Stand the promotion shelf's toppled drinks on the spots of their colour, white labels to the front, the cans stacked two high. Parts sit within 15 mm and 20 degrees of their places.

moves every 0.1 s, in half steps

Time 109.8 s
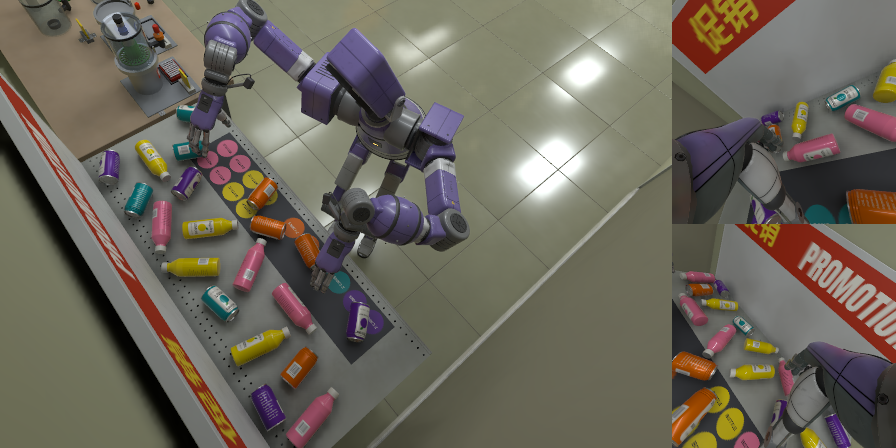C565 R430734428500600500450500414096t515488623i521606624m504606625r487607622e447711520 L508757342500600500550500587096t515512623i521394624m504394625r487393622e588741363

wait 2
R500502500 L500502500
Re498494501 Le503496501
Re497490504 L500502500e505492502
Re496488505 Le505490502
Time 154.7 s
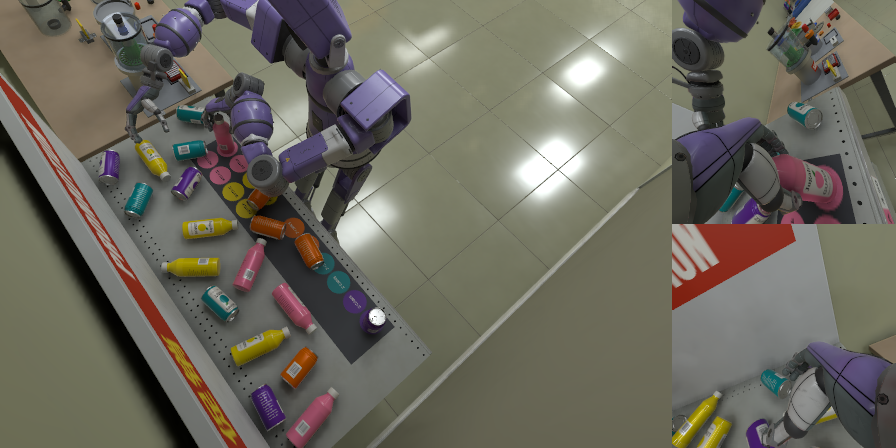C565 R374757447534558426406519472078t515500624i521594626m504593626r488594622e421720553 L423773468490597476593500463052t515487625i522420625m504420626r487427622e468733397

R454518491500526516500 L502478503500502500500t500509500i500490500m500489500r500487500
R449522490499524519500 L504460507500504500500t500512500i500485500m500486500r500485500
R440526490497524520500 L501446502499506503500i499490500m500491500r500485500
R428530490493522524500 L497448470499516507500i499496500
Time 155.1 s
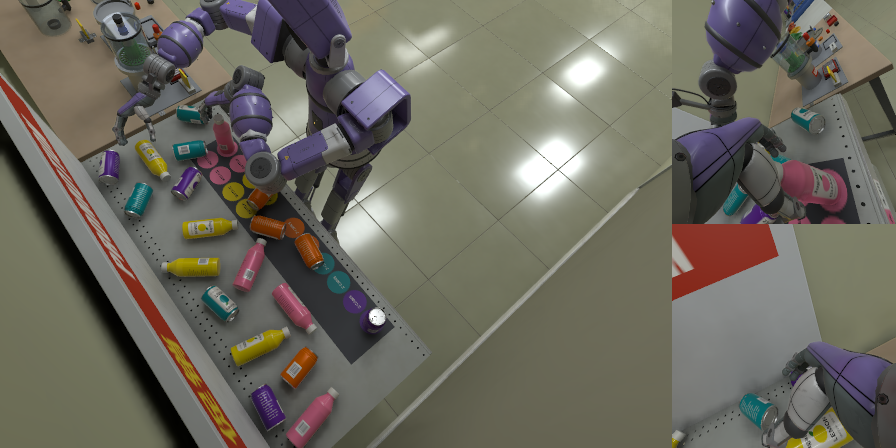C565 R364761445515560422401508488078t515500624i521594626m504593626r488594622e420729549 L424767469490597476592500461074t515497625i522408626m504408626r487413622e467729397

R420534487491516530500 L495460434497526511500t500501500e529462417
R416536485492506532500 L501478412497528511500i500501500r500499499e550466397
R420536483495496528500 L510494412499526510500e564484400
R436532488498492522500 L515504421501522506500
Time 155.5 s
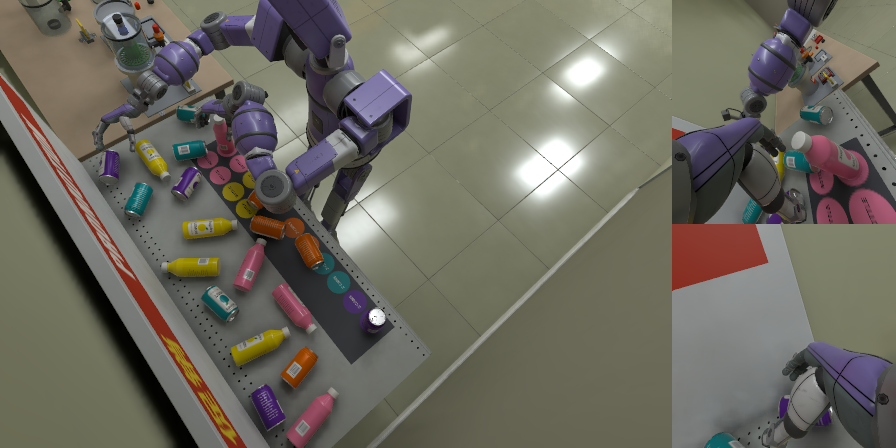C565 R344770441496556417401485494078t515500624i521594626m504593626r488594622e418740539 L423760452476595478582507443078t515499625i521407626m504407626r487407621e477723377

R458522494499490514500 L515508437501516502500
R471514498500492509500 L515506453504510500500
R477510504500496504500 L513506470507506496500
R485510502501496502500 L507504484
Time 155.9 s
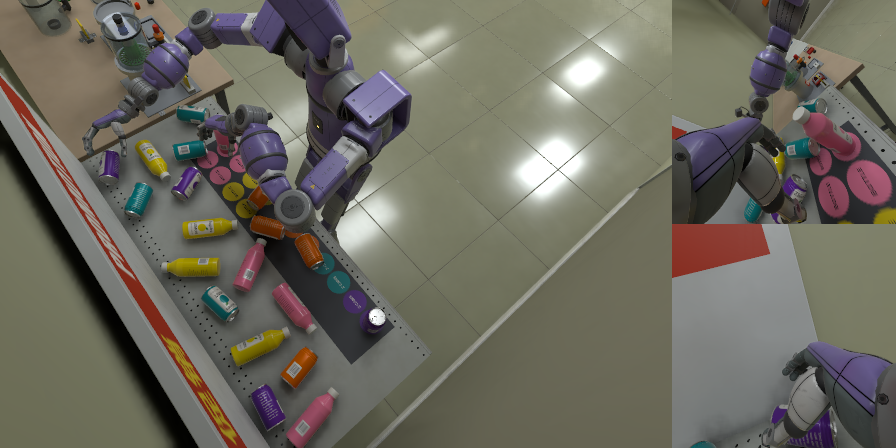C565 R337774440497556417403477488078t515500624i521594626m504593626r488594622e411732534 L426761442474595483576509436077t515499625i521407626m504407626r487407621e488724366

R484508504502498503500 L502502495502502499500
R489514504503498501500
R491516500503496501500
R490514499501496502500
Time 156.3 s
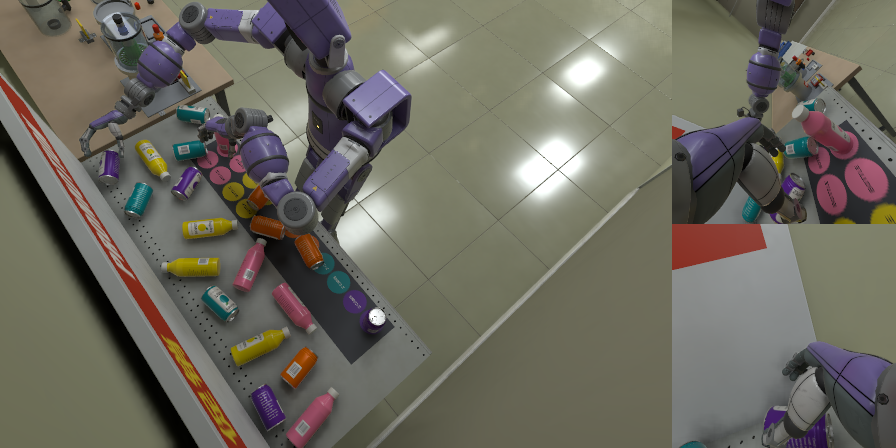C565 R334776441498556418404476486078t515500624i521594626m504593626r488594622e407726530 L426761441475595484576509435077t515499625i521407626m504407626r487407621e489724365

R493518499501496502500
R496514500
hold
R500500500
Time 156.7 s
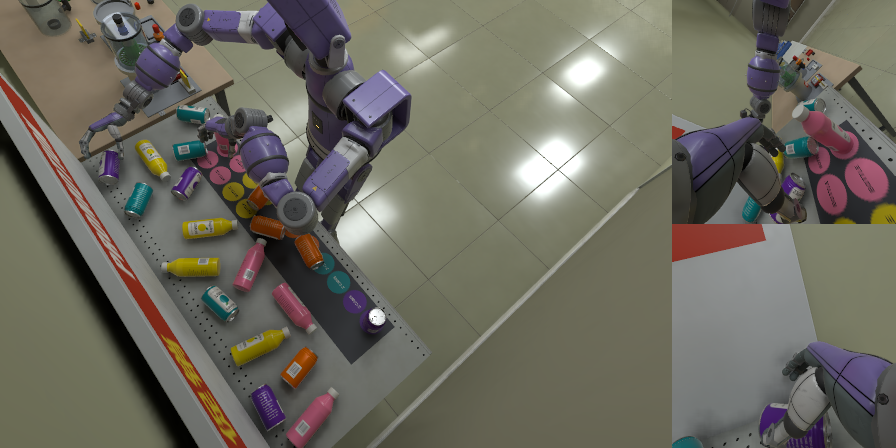C565 R333778441499557418404475484078t515500624i521594626m504593626r488594622e406725528 L426761441475595484576509435077t515499625i521407626m504407626r487407621e489724365

hold
R500502500
R497512499501500497500
R495526498502502495500
R494534497
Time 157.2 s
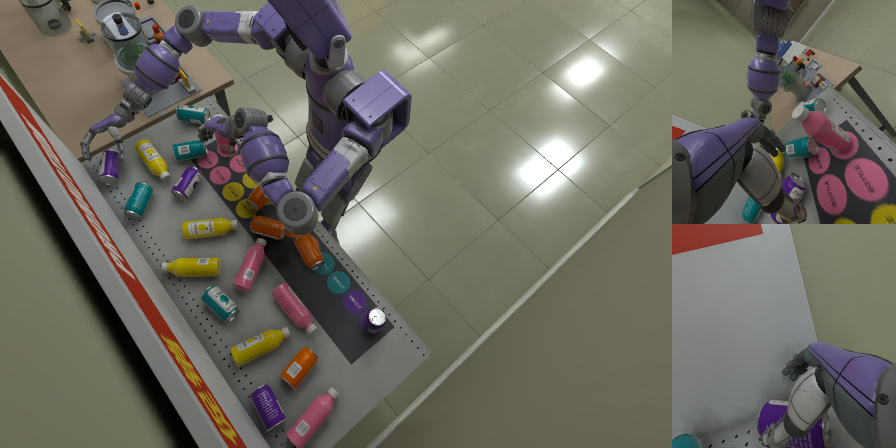C565 R332781440500557418404477484078t515500624i521594626m504593626r488594622e405726526 L426761441475595484576509435077t515499625i521407626m504407626r487407621e489724365

R495542498501500497500t500502500i500498500m500498500r500498500
R492542498t500508500i500492500m500492500r500492500
R493538499t500512500i500489500m500488500r500489500
R496530500t500511500i500489500m500488500r500489500
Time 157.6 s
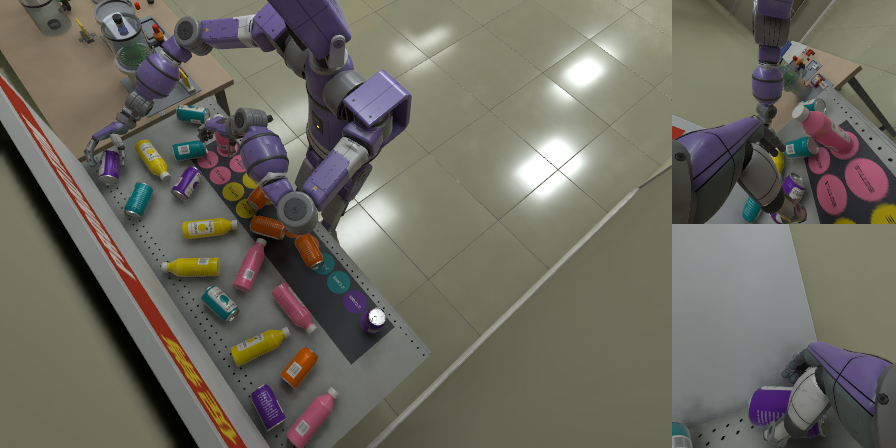C565 R331789440501557418404478484068t515505625i521588626m504588626r488589622e405730519 L426761441475595484576509435077t515499625i521407626m504407626r487407621e489724365

R496520500t500510500i500489500m500488500r500488500
R497512499t500499500i500488500m500488500r500488500
Rt499499500i500499500m500499500r500495500
R500508500t499512499i500498499m500498498
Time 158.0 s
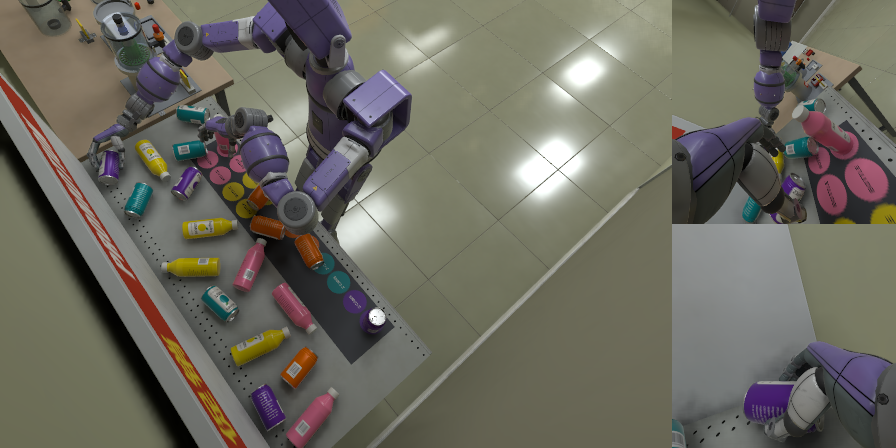C565 R330792440500557418404478484053t516509625i521576626m504577626r488574622e405731517 L427761441475595484576509435077t515499625i521407626m504407626r487407621e489724365

Rt500526496i499494498m500497498r500502500
Rt500532494i499486498m500493498r500498499
Rt500528494r500495499
R500502500t500529494i500481497m500488498
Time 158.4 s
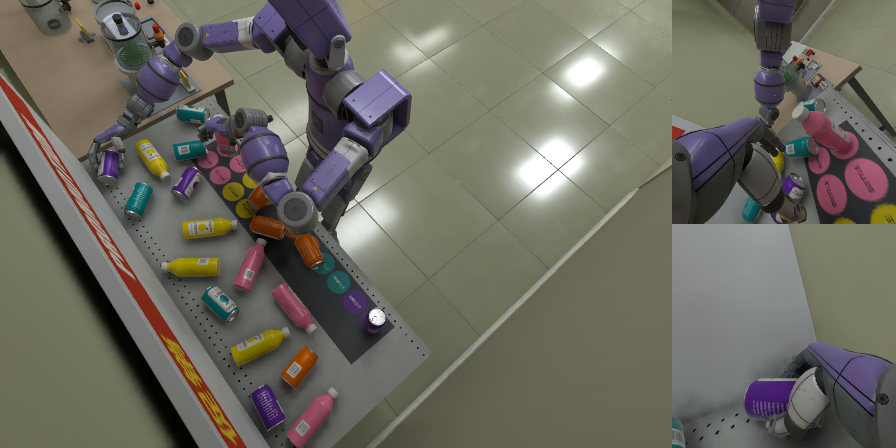C565 R330793440500557418404478484051t517514624i521579625m504580625r487575622e405732517 L426761441475595484576509435077t515499625i521407626m504407626r487407621e489724365

hold
Rt499529494r501495499
R500500500i499482497
R502490499
R502478499
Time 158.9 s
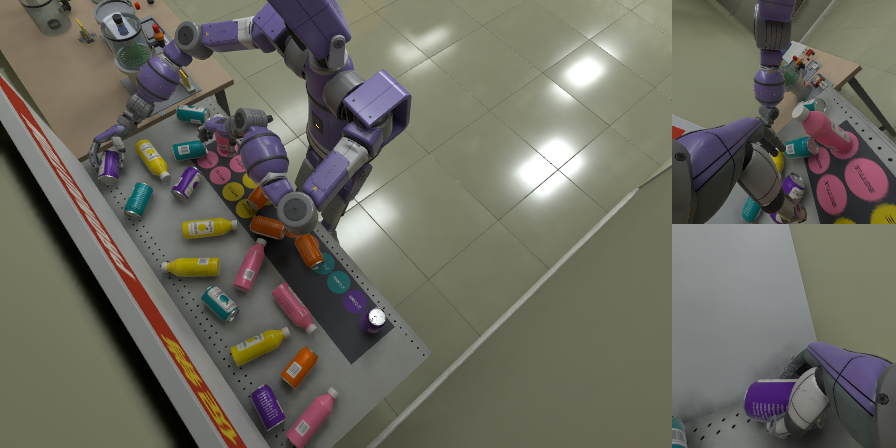C565 R331792440501558418404478484050t515513625i521578625m503579626r488574622e405731518 L426761441475595484576509435077t515499625i521407626m504407626r487407621e489724365

R502458499
R503444501
R505440502
R505446502
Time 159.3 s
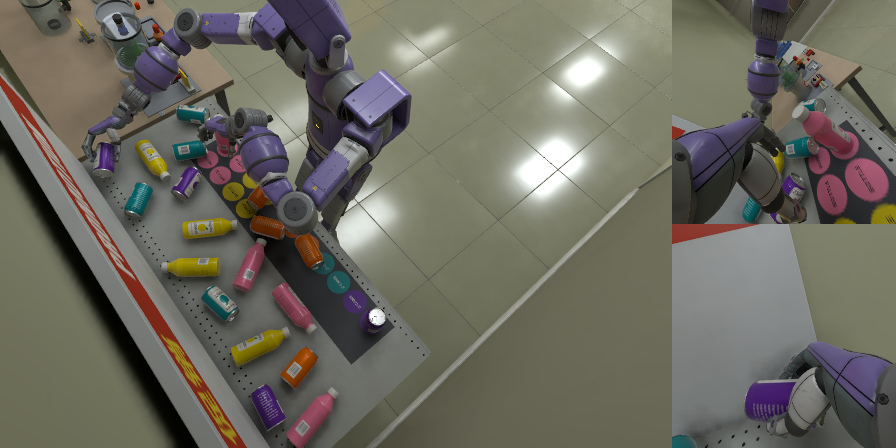C565 R331780440500557418404478484050t515513625i521578625m503579626r488574622e405726524 L426761441475595484576509435077t515499625i521407626m504407626r487407621e489724365

R503468501
hold
hold
hold
hold
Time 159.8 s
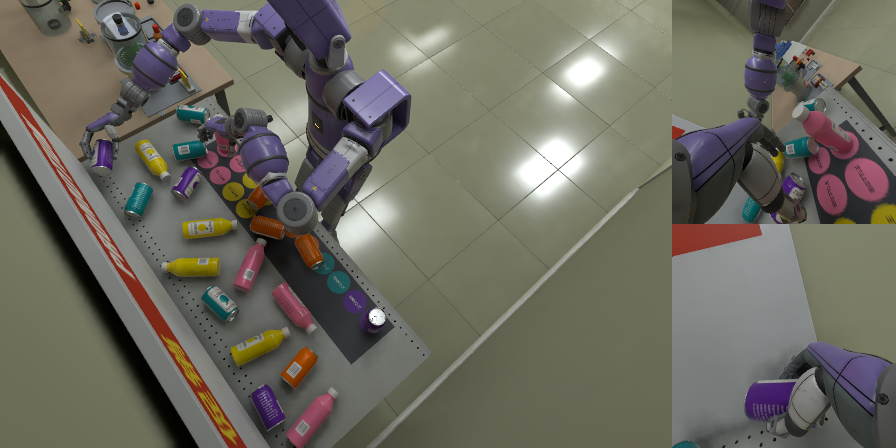C565 R331778440500557418404478484050t515513625i521578625m503579626r488574622e405724526 L426761441475595484576509435077t515499625i521407626m504407626r487407621e489724365

R507480501500498500500 L497496483498500501500
R517462497499494503500 L492490461497500502500
R535448492500486509500 L487484439496500505500
R553446489502478512500 L485482424497502506500
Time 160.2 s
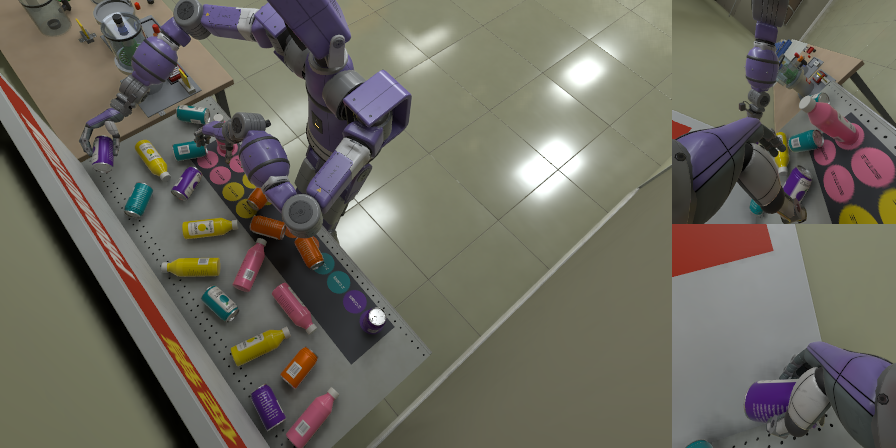C565 R336771439503558418405475479050t515513625i521578625m503578626r488574622e406720530 L424759433473595482575509435077t515499625i521407626m504407626r487407621e493722361

R565448485502472515500 L482478414494502506500
R575450483500468516500 L479476404494502506500e552466466
R577456482500468516500 L479476404495502507500
R577460482501468518500 L480474403495502507500
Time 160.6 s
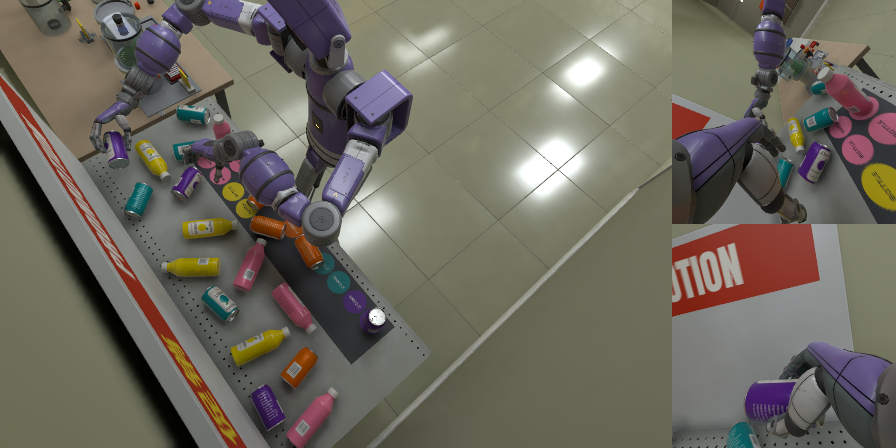C565 R351760436514559421416465459050t515512625i521577625m503578626r488574622e408713536 L419754413468592479574511433077t515499625i521407626m504407626r487407621e505716354

R577464482503468517500 L480476403492502507500
R577464482503466517500 L479476404492502507500
R579464481501466518500t502531493i499484497m501490497 L479476402495500507500
R577464482500468516500 L480476403495500507500
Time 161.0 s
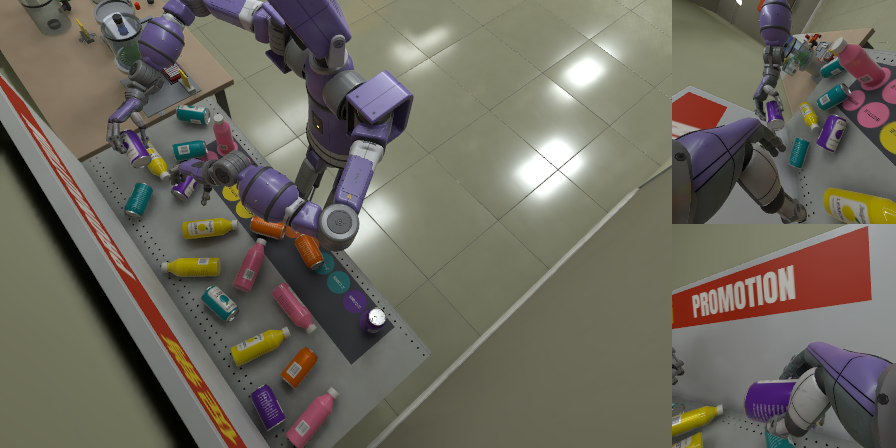C565 R368753432524563426434455440050t515512625i521577625m504578626r488574622e409708539 L414749392463590476572512432077t515499625i521407626m504407626r487407621e513712350

R571466483502470515500 L482476410494502506500
R565470485502472515500e499472498 L482478418494502506500
R557476487501476513500 L483482429494502506500
R546478488501480511500 L487486441496500505500e506492499
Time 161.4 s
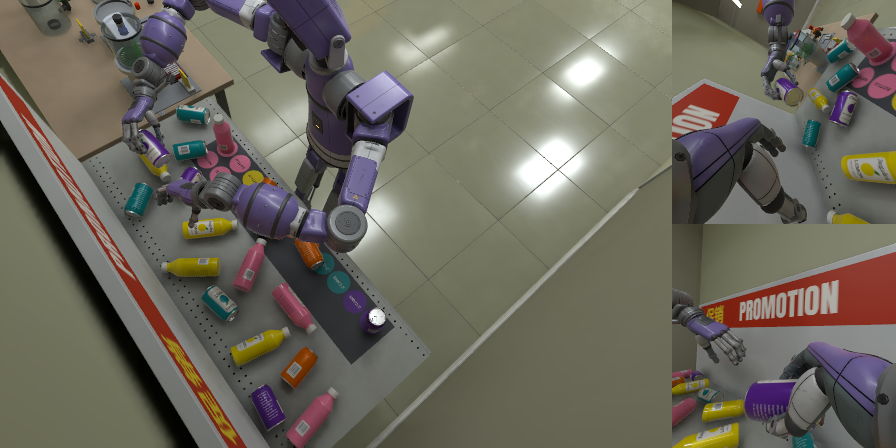C565 R382747429530567432451450429050t515512625i521577625m504578625r488574622e409703540 L411744375459587473571512430077t515499625i521407626m504407626r487407621e516711349

R536482491500484509500 L490486453496500505500
R530486492501486506500 L493490463
R517494497 L496498480498500501500
hold
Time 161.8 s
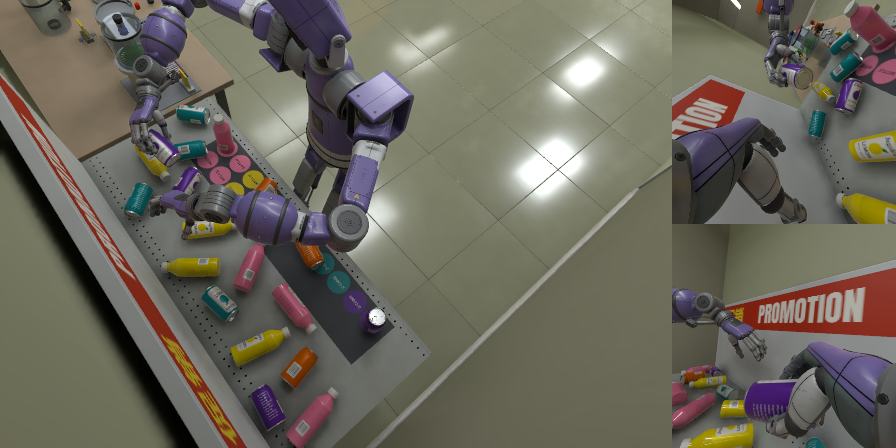C565 R390744427534570437463448423050t515512625i521577625m504578625r488574622e409700539 L408742365457585471570512430077t515499625i521407626m504407626r487407621e517710349

L500500500
hold
B500501501
B501504507
B502509519
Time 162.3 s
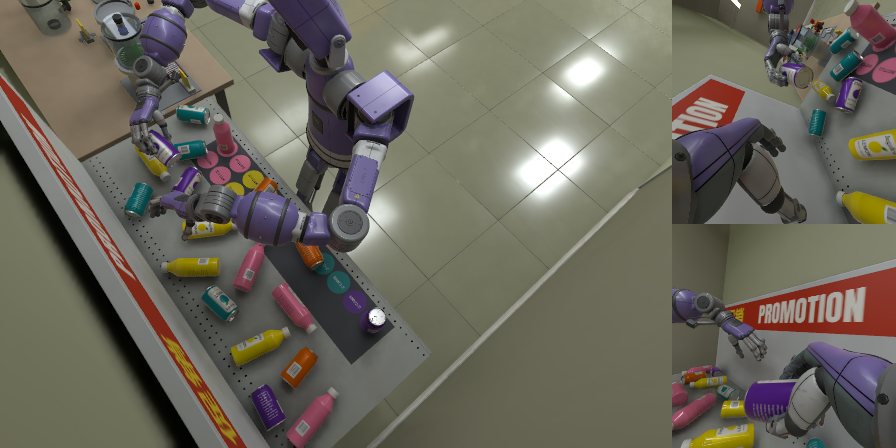C565 R390744426534569437463448423050t515512625i521577625m504578625r488574622e409700538 L409742364457585471571512430077t515499625i521407626m504407626r487407621e518710349

B503516532
B504523544
B504529553
B505532560
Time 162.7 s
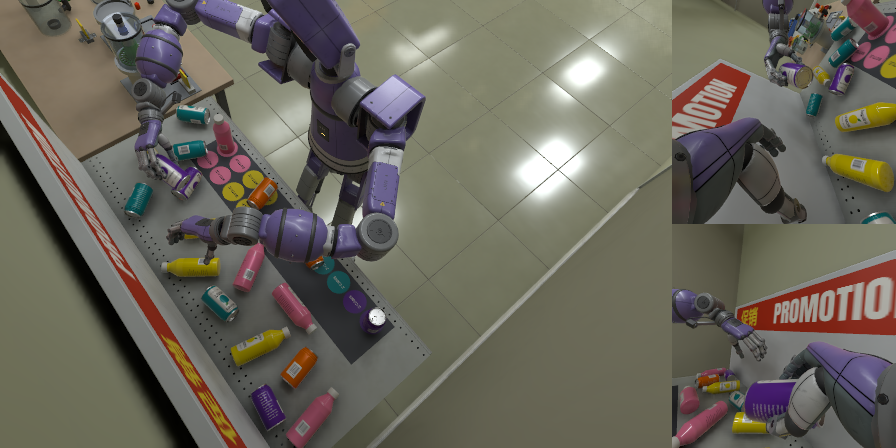C565 R400744403542569441473448419050t515512625i521577625m504578625r488574622e405700517 L427742344461585465579512440077t515499625i521407626m504407626r487407621e537710342

B505533563
B505534564
R500498500 B504532561
B504529555
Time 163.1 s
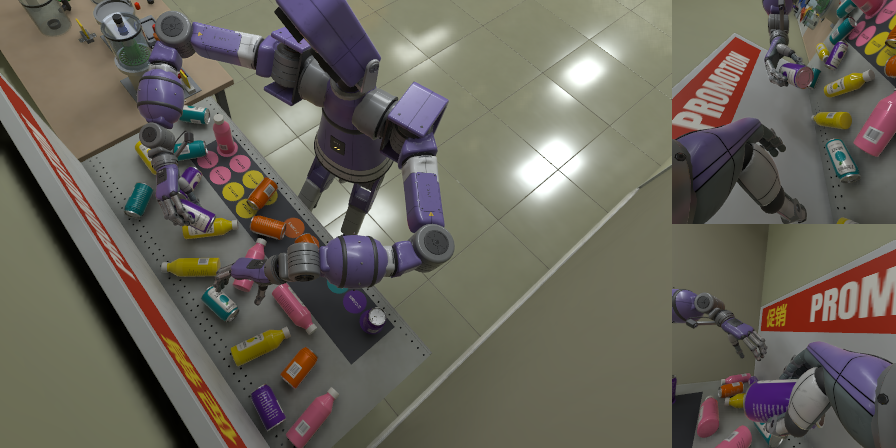C565 R422744370552570451489448415050t515512625i521577625m504578625r488574622e405700483 L460742318468585459589512456077t515499625i521407626m504407626r487407621e568710337

B504524547
B503519537
B502512524
B501505511
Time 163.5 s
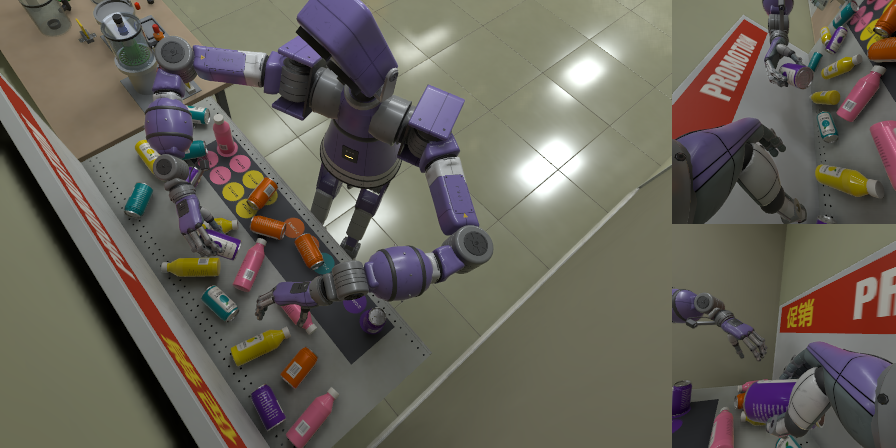C565 R439744353558570457499448414050t515512625i521577625m504578625r488574622e408700463 L482742305473585456594513467077t515499625i521407626m504407626r487407621e587710337

hold
hold
hold
hold
